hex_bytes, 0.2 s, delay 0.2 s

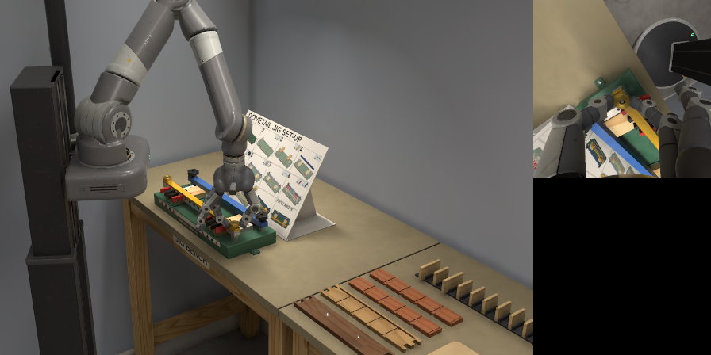R -87 953 1854, -1 100 0, -100 -1 5, 23, tips 0 -25 175, 30 95 176, 0 22 178, -30 94 176. Base. Camera 1053, 0 40 91, 100 0 0

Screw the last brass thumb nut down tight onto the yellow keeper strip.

800800800800800800C118007C38018008BB79880084F8028008B27A8800800800
